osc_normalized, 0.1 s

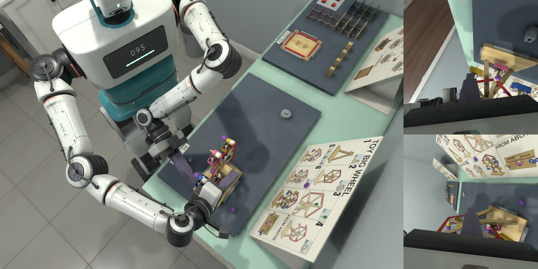R 569 28 187, -21 84 -50, 12 -48 -87, 0. L 493 -75 138, 90 -1 -43, -23 84 -50, 0. Base. Camera 744 -178 972, -39 24 -89, 60 80 -5

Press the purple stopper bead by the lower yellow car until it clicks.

[0.000, 0.000, 0.000, 0.000, 0.000, 0.000, 1.00, 0.000, 0.000, 0.000, 0.000, 0.000, 0.000, 1.00, 0.000, 0.000, 0.000]
